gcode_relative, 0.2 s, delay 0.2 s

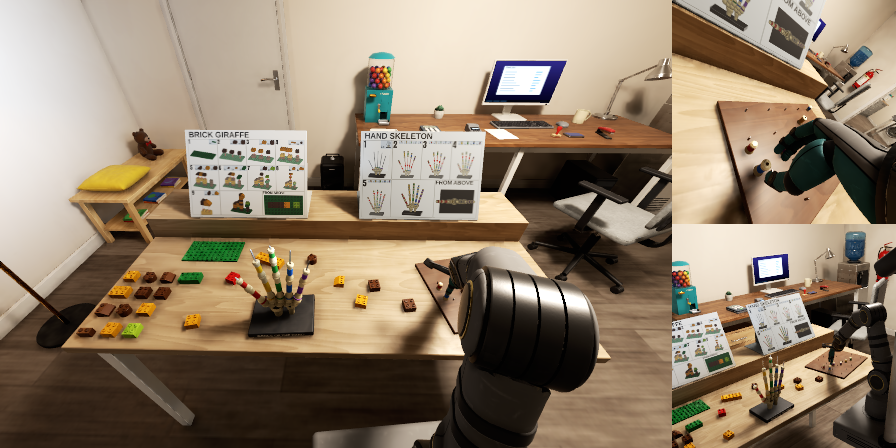R 456 -202 831, 11 9 -99, 62 -78 0, 24, tips 12 21 104, 20 57 105, 6 58 105. Base. Camera 26 152 1415, 78 -6 -62, -7 -100 0

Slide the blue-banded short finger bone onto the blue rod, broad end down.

G91 G1 X0.0 Y0.0 Z0.0 A0.0 B0.0 C0.0 S24.1
